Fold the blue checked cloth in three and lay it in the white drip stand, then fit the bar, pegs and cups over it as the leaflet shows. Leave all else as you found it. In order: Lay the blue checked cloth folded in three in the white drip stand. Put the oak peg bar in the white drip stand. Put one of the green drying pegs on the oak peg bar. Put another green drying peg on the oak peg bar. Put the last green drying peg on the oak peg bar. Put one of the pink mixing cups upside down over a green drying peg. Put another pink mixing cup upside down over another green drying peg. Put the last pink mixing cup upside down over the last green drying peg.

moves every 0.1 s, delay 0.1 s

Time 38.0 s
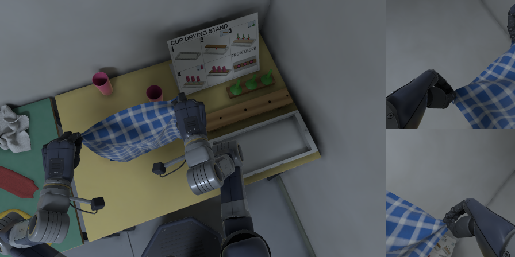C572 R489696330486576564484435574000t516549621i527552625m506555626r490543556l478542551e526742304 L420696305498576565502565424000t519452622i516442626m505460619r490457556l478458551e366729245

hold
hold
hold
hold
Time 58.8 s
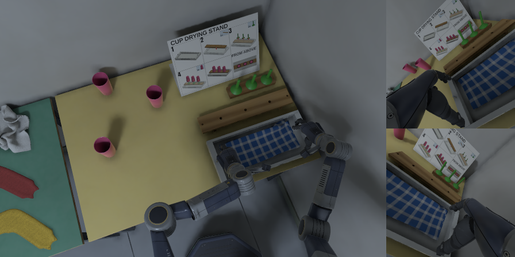C572 R611808339500600501469499595096t515490624i523599626m507604625r490540566l479539560e604785245 L535808313500600501531501405096t515510624i524397625m506397625r490460566l479461559e471751254

hold
hold
B505500500
B513500500
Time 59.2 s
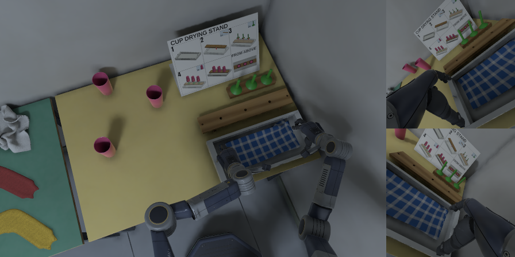C572 R611808339500600500469500595096t515490624i523599626m507604625r490540566l479539560e604785245 L535808313500600500531500405096t515510624i524397625m506397625r490460566l479461559e471751254

B523500501
B532500502
B539500502
B544501502
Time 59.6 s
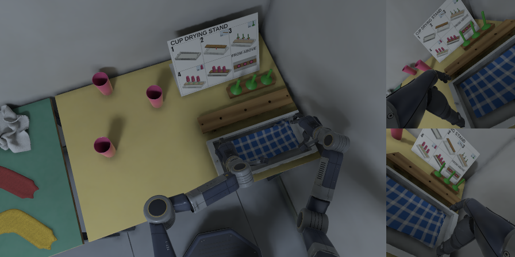C572 R609808347500600500469500595096t515490624i523599626m507604625r490540566l479539560e602785254 L533808322500600501531501405096t515510624i524397625m506397625r490460566l479461559e470751262

B548501502
B550501502
B550500502
B548500502
